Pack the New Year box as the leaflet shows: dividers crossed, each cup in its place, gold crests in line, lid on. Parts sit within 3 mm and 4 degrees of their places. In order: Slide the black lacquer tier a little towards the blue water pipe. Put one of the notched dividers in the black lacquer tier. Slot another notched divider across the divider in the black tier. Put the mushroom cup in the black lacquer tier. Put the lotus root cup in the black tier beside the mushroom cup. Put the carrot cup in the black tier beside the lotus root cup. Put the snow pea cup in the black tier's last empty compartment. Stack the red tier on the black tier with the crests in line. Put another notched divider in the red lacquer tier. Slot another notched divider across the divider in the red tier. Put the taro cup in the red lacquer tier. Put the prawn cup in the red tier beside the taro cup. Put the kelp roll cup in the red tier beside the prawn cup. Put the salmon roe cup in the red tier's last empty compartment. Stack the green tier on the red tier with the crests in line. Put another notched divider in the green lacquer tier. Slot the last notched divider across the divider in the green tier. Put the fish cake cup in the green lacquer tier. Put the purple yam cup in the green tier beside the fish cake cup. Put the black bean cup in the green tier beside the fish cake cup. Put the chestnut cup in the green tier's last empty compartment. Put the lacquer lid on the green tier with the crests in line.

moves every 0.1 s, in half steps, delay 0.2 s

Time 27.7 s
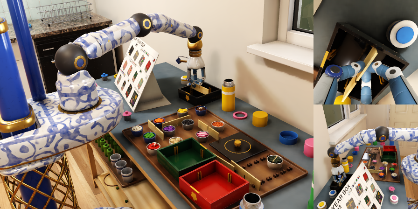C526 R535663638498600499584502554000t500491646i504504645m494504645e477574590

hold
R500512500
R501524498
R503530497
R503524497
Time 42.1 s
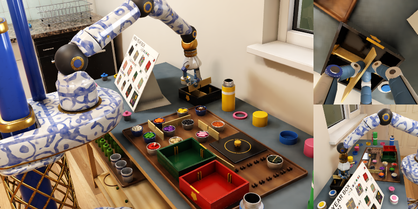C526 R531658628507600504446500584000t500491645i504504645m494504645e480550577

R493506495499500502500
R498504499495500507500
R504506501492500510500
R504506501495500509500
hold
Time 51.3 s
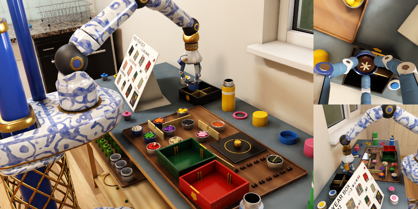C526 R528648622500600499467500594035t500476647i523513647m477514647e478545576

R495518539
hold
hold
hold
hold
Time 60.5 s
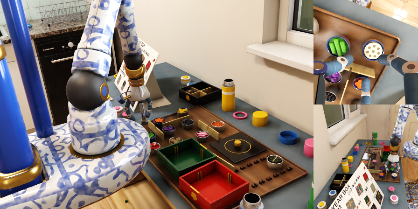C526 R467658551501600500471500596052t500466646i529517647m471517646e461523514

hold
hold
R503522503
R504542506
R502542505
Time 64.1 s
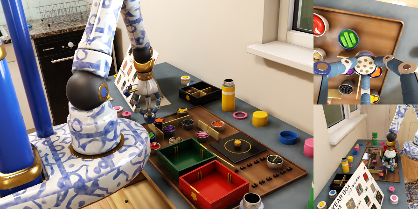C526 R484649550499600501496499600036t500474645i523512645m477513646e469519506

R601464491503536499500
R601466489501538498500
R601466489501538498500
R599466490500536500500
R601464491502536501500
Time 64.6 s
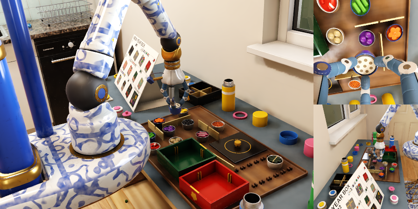C526 R510640547500600502529498596036t500474645i523512645m477513646e477518501

R601466489503536499500
R599468490501538498500
R599466490501538498500
R594468491501536498500
R582472491501528496500
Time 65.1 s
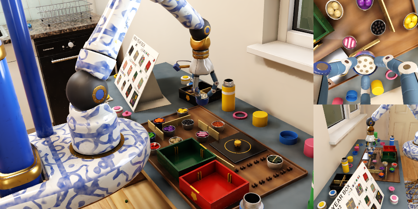C526 R540630545501600503562497578036t500474645i523512645m477513646e485522500

R560480493501522498500
R533488497501512498500
hold
hold
hold
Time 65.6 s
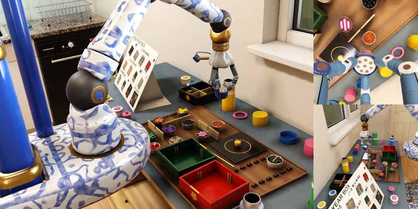C526 R550627544502600503572496570036t500474645i523512645m477513646e490526500

hold
hold
R499500502
hold
hold
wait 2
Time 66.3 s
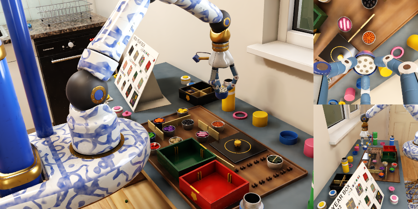C526 R550627544502600504572496570036t500474645i523512645m477513646e490526500

B500503500
B501509500
B501515500
B501521500
B502527500
B502533500
B502538500
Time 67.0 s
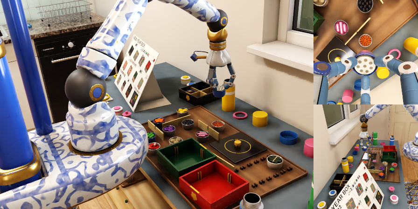C526 R547627550502600504572496570036t500474645i523512645m477513646e486526508

B503542500
B503546500
B503550501
B503553501
B504555500
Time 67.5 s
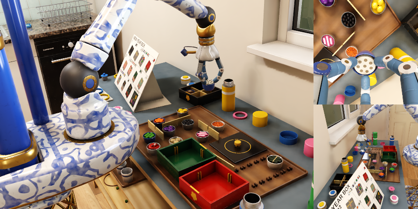C526 R539627570502600504572496570036t500474645i523512645m477513646e477526529

B504557500
B504559500
B504558500
B504558500
B504556500
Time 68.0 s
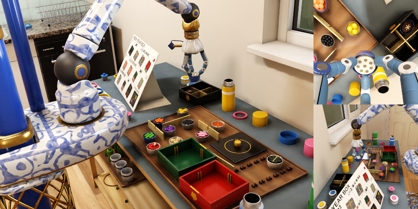C526 R526627597502600504571496570036t500474645i523512645m477513646e465526556

B503555500
B503552500
B503548501
R501498498 B503545501
B503541500
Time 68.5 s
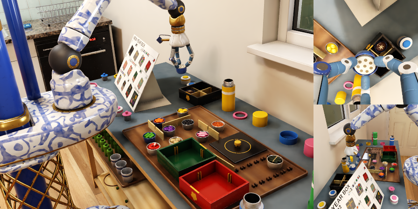C526 R513627626502600503571496570036t500474645i523512645m477513646e453526582

B502536500
B502530500
B502525500
B501518500
B501512500
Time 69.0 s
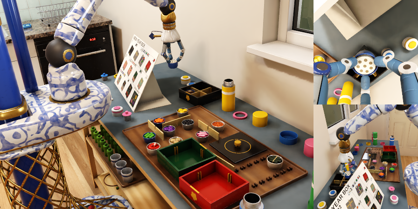C526 R506627641503600503571496570036t500474645i523512645m477513646e446526598

R499498497502500501500 B500506500
hold
hold
hold
hold
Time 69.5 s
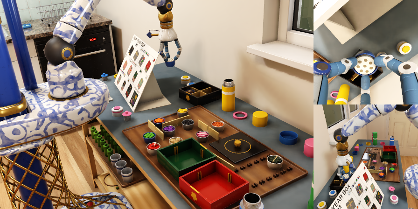C526 R504627645502600504571496570036t500474645i523512645m477513646e444526601

R523512500500508500500
R547526498500518500500
R569542497501526498500
R580546496501530498500
R586548497503532499500
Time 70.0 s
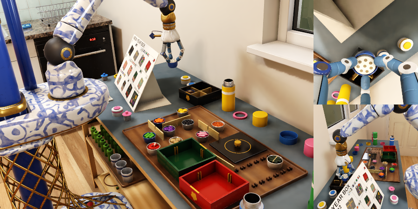C526 R511631645502600504577496564036t500474645i523512645m477513646e450532603

R588552497503532497500
R584558496501532496500
R575560497501530496500
R560554498501522496500
R543542498501516496500
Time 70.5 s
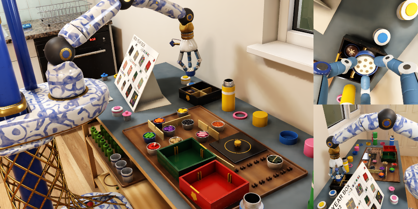C526 R535646644505600503593495537036t500474645i523512645m477513646e464555606

R524522498
hold
hold
R499500502
hold
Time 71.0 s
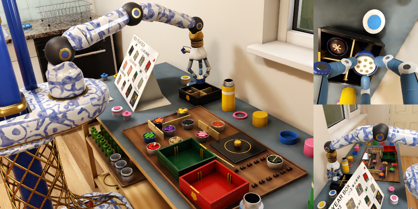C526 R541652644506600503595493530036t500474645i523512645m477513646e468564606

hold
R502516501499502502500
R506538502499502504500
R506552502499502504500
R502550501
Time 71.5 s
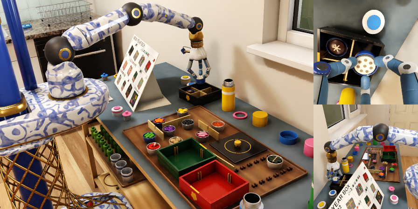C526 R541654644505600503595494530036t500474645i523512645m477513646e469569606

R500540500
R500528500
R500514500
hold
hold
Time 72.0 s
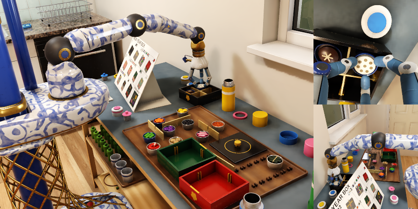C526 R541665644504600503596495529036t500474645i523512645m477513646e471577606

hold
Rt500505499i491496497m509496497
Rt500502500i495498499m505498499
R500496500t500494501i504503501m496503501
R500488500t500492501i507505501m494504501
R500480500t500492501m493504501
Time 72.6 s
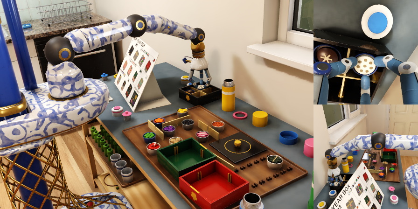C526 R541665644504600503596495529037t500473646i523512646m477513646e471577606

R500472500t500496500m496503500
R500466500
R501462498
R501468498
hold
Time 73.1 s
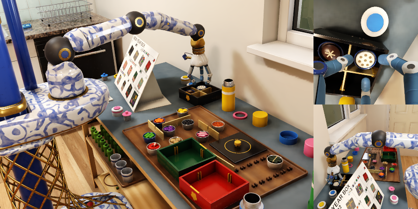C526 R541659644504600503596495529052t500466646i529517647m471517646e470571606

hold
hold
R494500470499490502500
R484500437499478502500
R476498411499468502500
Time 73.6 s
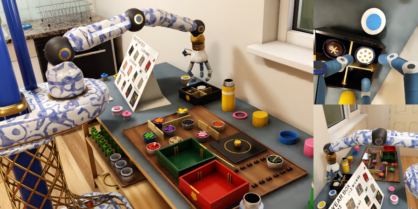C526 R541656644504600503595495530052t500466646i530517647m470517646e470568605

R468500398499462502500
R462502393499460502500
R455504393497460501500
R449504397497458503500
R446504400497458503500
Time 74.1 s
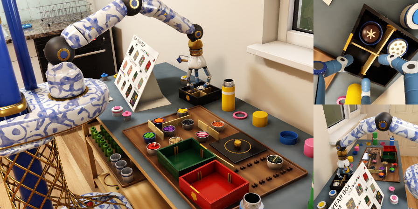C526 R534656619503600504581496558052t500466646i530517647m470517646e468546593

R443504403497458503500
R438504406497460503500
R433506408497460503500
R429504413497460501500
R421504417497458501500
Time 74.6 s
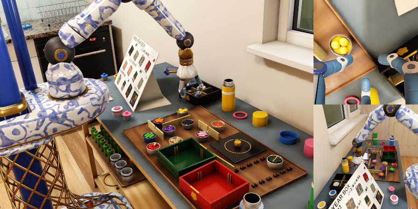C526 R519657594501600502554498584052t500466646i530517647m470517646e465533578

R420504421497458501500
R416506426497460503500
R416504432497462501500
R425504444497468501500
R441502458499476502500
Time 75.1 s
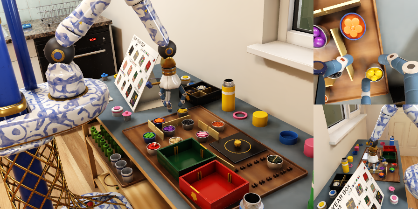C526 R498659573500600501520499598052t500466646i530517647m470517646e459524564

R468502478499488502500
hold
hold
R502500501499500502500
hold
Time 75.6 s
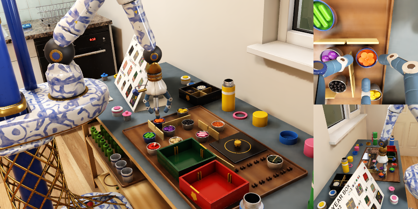C526 R488659566500600500506500600052t500466646i530517647m470517646e457521560

hold
R499508502500518500500
R497518503500534500500
R497526503500528500500
R499530502500512500500
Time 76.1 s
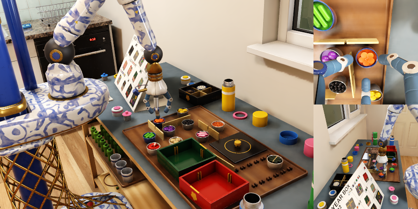C526 R488661566500600500517500598052t500466646i530517647m470517646e458523561

R500528500
R500520500t500502500i497499500m502499500
R500510500t500508500i492496500m507496500
Rt500511500i489494500m510494500
Rt500511500i489494500m504498500
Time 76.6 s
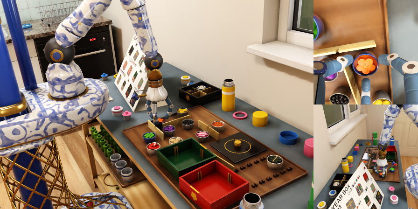C526 R487667566500600500522500597047t500469646i527516647m472516646e462527563

Rt500502499i497498498m503498499
Rt500504497i493495495m507495496
Ri494496496m507496497
Rt500507498i491495497m509495497
R501502498t500506499i491495498m509495498
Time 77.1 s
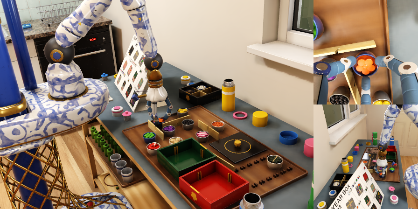C526 R487667566500600500522500597036t500475645i522513645m476514646e462527563

R501500498t500506499i490495497m510495497
R501496498t500506498i489494496m511494496
R500490500t500507497i488493495m512493495
R500480500t500508497i487493495m513493495
R500466500
R500458500
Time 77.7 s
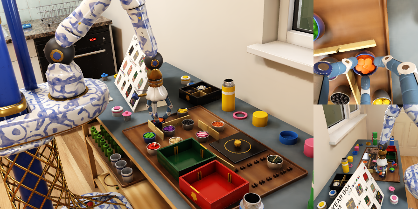C526 R487665566500600500522500597036t500475646i522512646m476513646e461525562

R498470499
hold
hold
hold
R520488520501506498500e496498522
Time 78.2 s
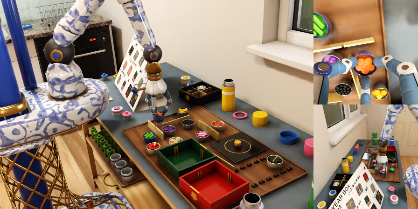C526 R487659566500600500522500597036t500475646i522512647m476513646e456521562

R540476542501510498500e494498534
R559470561501514498500
R568468566501516498500
R571470570503516499500
R573474575503516499500
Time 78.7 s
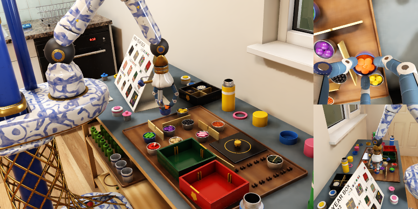C526 R498654577501600500531499595036t500475646i522512647m476513646e456521569

R573478575503518499500
R573482575503518497500
R574486573501518496500
R576490574501518496500
R575492575503516497500
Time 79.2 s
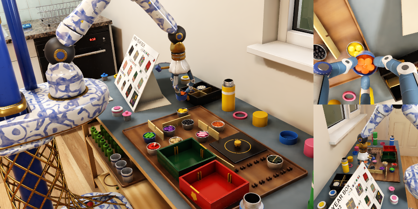C526 R520648598502600502548498588036t500475646i522512647m476513646e461528579

R575494575503516497500
R573496575501518496500
R573500575502518494500
R576508574504518495500
R573516570503516497500
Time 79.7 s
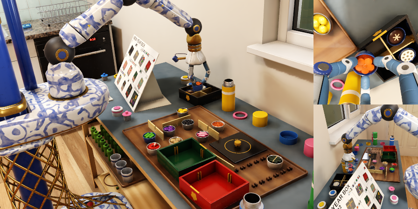C526 R537647616504600502560496580036t500475646i522512647m476513646e468544590

R560522559501514496500
R544524543501510496500
R524516521
hold
R502500501
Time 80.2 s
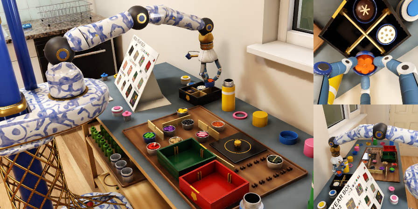C526 R551652630505600503568494573036t500475646i522512647m476513646e475569596

hold
hold
hold
hold
R501498498
hold
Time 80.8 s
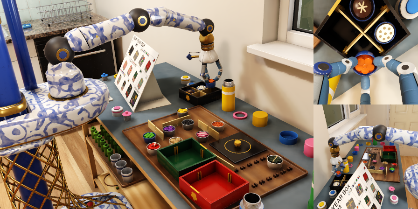C526 R551652630506600503568494573036t500475646i522512647m476513646e475569596

hold
hold
R497518497
R495538496
R495550496499500502500
R498548499
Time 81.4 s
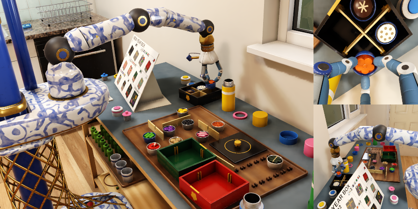C526 R550656629506600503568494573036t500475646i522512647m476513646e475570596

R500540500
R500530500
R500514500
hold
hold
